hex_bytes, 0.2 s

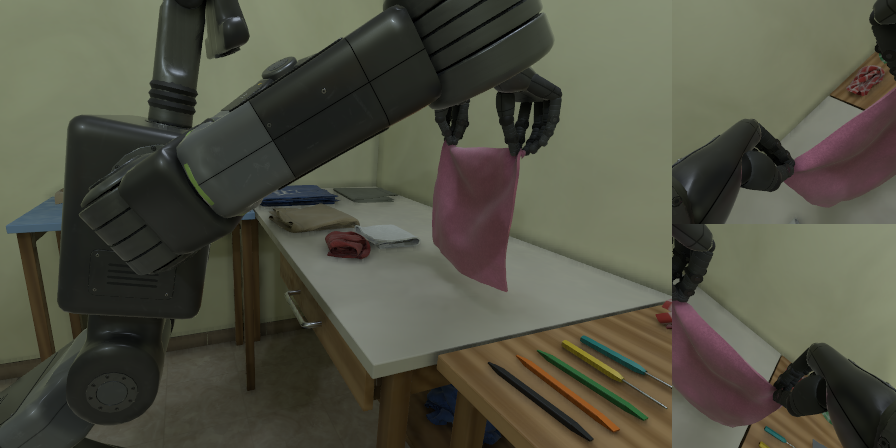R 311 31 656, 15 99 8, 89 -17 43, 0, tips 15 39 125, 21 50 126, 5 53 126, -13 47 121, -28 49 110. L 258 30 856, 17 99 4, -97 17 -18, 0, tips 15 -42 124, 21 -49 125, 4 -53 126, -12 -47 121, -28 -49 109. Base. Camera 1139, 1 26 96, 100 -4 0

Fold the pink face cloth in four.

7E48247F57EC8087E4FFF8008008008008008008008008008008008008008008008087E57EC80A8097EDFFF800800800800800800800800800800800800800800800800800800
